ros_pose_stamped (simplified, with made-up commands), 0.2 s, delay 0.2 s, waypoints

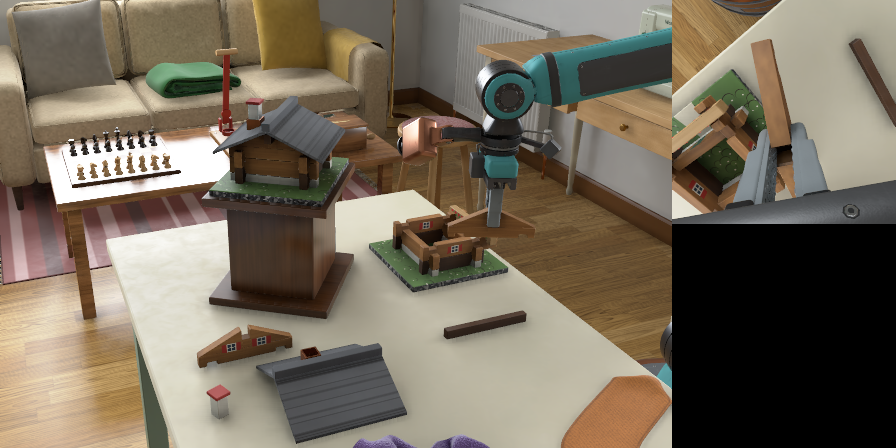R 480 -72 142, 0 0 -100, 18 98 0, 14. Base. Camera 945 1125 713, -14 -89 -42, -99 16 0
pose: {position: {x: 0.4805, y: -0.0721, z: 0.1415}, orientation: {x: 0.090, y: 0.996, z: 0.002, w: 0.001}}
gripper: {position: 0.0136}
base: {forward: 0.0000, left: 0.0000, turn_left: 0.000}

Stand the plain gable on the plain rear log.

pose: {position: {x: 0.5100, y: -0.1366, z: 0.1425}, orientation: {x: 0.421, y: 0.907, z: -0.002, w: 0.002}}
gripper: {position: 0.0004}
base: {forward: 0.0004, left: -0.0006, turn_left: 0.001}
